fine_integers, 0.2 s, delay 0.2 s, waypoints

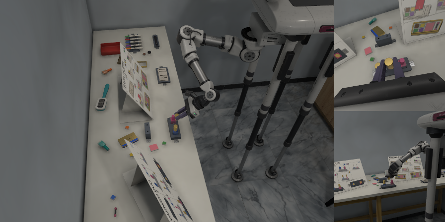R 664 254 112, 77 0 -63, -1 -100 0, 21. Base. Camera 836 1271 1271, -8 -67 -74, -99 10 1
66432,25403,11200,28376,-108,13460,2063,0,0,0

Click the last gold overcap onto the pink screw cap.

67884,21841,10200,28370,-115,13457,2,-4,-20,-3
